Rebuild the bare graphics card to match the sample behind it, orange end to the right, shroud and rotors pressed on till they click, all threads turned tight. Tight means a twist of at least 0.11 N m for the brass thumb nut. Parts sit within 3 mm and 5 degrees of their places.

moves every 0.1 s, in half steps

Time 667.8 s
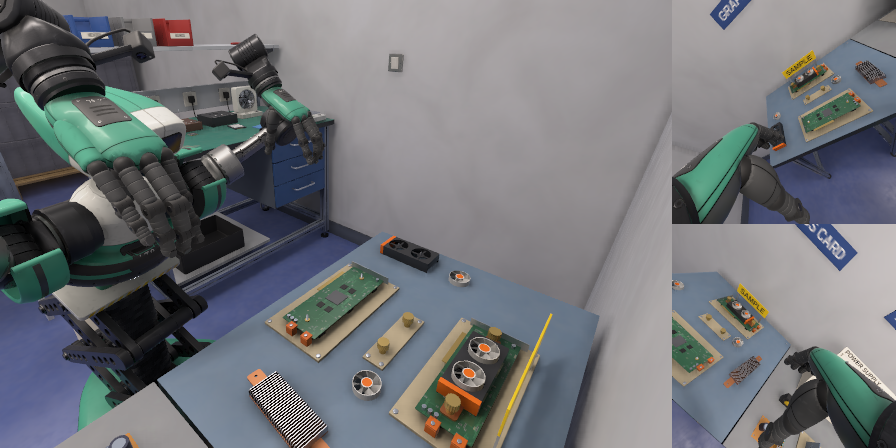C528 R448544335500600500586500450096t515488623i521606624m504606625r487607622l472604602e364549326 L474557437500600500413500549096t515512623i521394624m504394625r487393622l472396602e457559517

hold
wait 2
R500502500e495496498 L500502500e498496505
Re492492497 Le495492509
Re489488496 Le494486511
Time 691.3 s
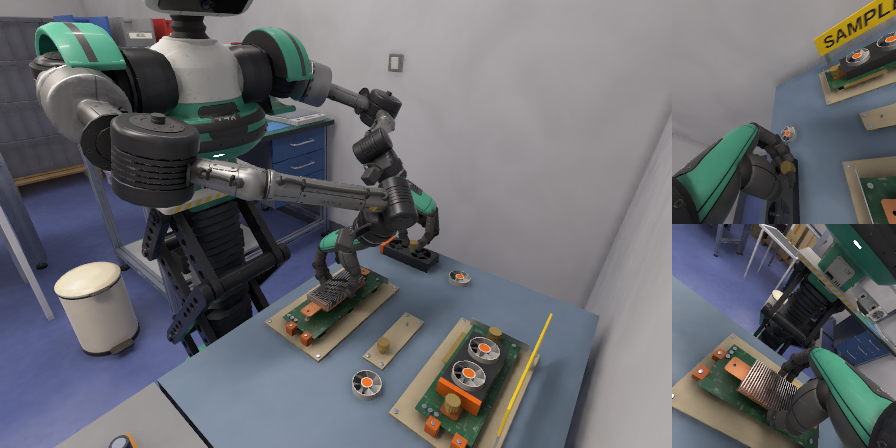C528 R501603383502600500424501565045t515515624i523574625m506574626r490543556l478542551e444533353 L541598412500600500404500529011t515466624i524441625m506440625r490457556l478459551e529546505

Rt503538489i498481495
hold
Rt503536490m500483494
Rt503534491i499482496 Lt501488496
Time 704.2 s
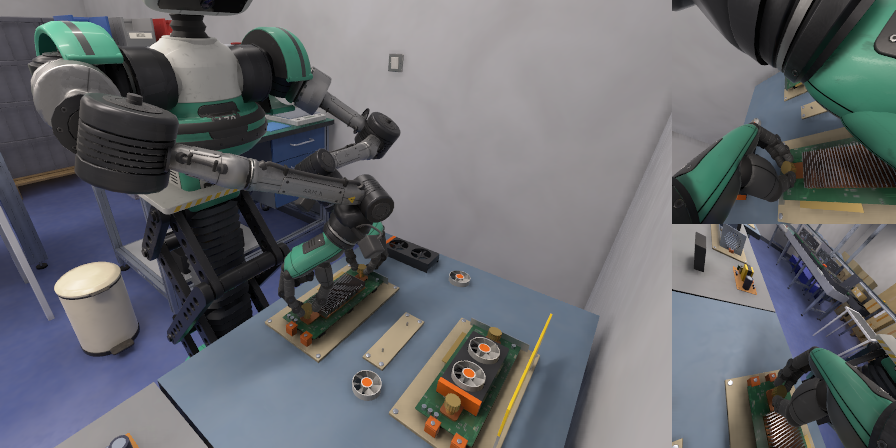C528 R488603367501600499401501488011t515533624i524559625m506559625r490543556l478542551e440527348 L513604399501600500404501529011t516467624i523441625m507440625r490457556l478459551e526558483

hold
Lt501487496i499507498m499507497
hold
Lt500488496m499506497
Li499506498m500506497
Lt500489497
Lt501489497
R500498500500524500500 L500500500500522500500
R501500502500568500500 L500500503500566500500
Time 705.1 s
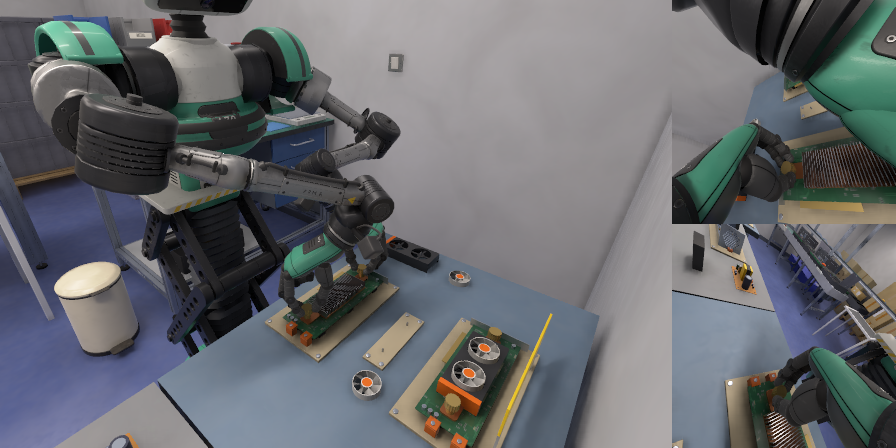C528 R488603367501600499400501493011t515533623i524559625m506559625r490543556l478542551e439527347 L513604399501600500406500534011t515467624i524441625m506441624r490457556l478459551e526557484

R503500500500600500500e476518481 L498500504500600500500e527444585
R502500499502612499500 L498500504500612500500
R502500499502612499500e446512463 L498500504500612500500
R499500498502610499500i497490497 L500500506500612503500m500505498
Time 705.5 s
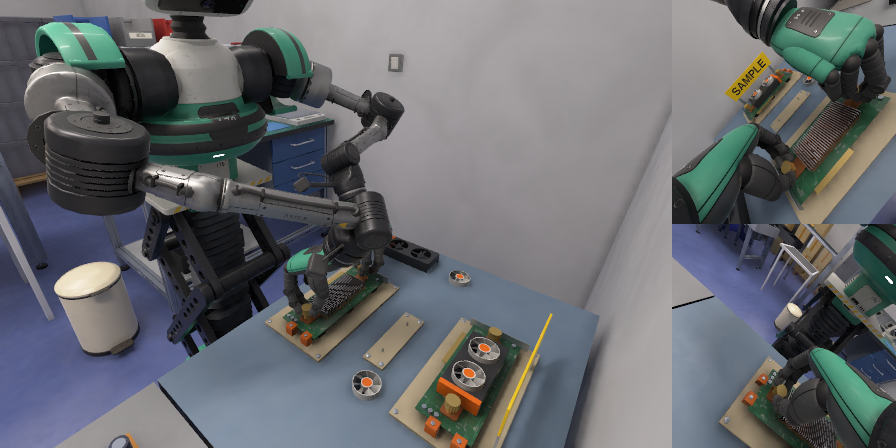C528 R488603367501600499422501563011t515534623i524559625m506560625r490543556l478542551e432531342 L512604399501600501453500588011t516467624i524441625m506440625r490457556l478459551e530546500

R499500498500604500500 L501500504500606503500t500490497e512442532
R499500498500594500500 L501500502498596501500m500507497
R500500500502588499500e427496468 L501500502498588501500t499491497m500507497
R500500500500586497500t501511497m501493497 L504500502498584501500
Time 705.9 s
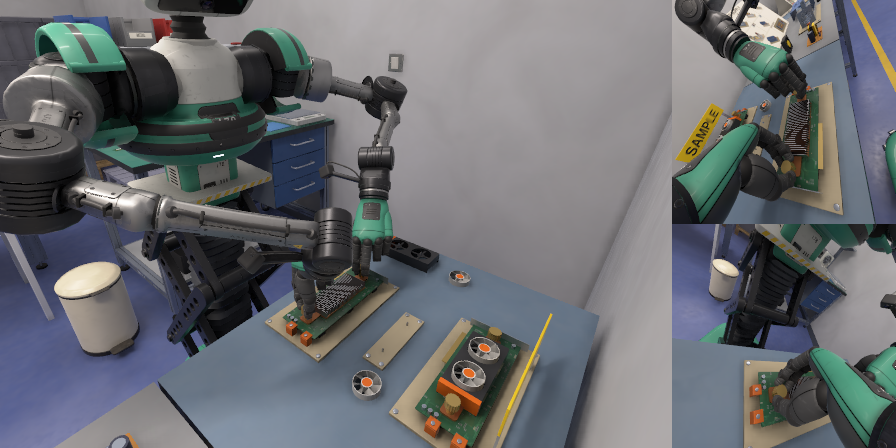C528 R487603367500600500480500598011t516533623i523559626m505560625r490543556l478542551e417532335 L513605399501600501520499598011t516466624i524440625m506439625r490457556l478459551e533537503

R499500498499586498500 L503500500500586503500
R499500498500588500500 L503500500501590502500
R499500498500598500500t501510497i499492497m500494498e419480483 L503500500501600502500
R499502498499604498500 L502500499500604503500
